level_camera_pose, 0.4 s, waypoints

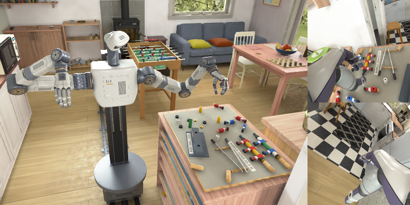R -428 576 1037, 0 100 0, 26 0 -97, 96, tips 15 -12 123, 21 106 124, 4 106 125, -13 107 122, -28 104 102. L 425 648 1287, -3 91 -42, -70 28 65, 24, tips 15 -28 124, 23 -67 125, 6 -66 125, -10 -40 66, -21 -39 60. Base. Camera 932, 1 49 87, 100 -2 0
R393644509500600500526500403096t500500500i500500500m500500500r500500500l500500500 L606662572497591458430528565024t500500500i500500500m500500500r500500500l500500500 B500500500

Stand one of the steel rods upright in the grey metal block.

L635680561492579439408518535024t500501500i500500501m500499500
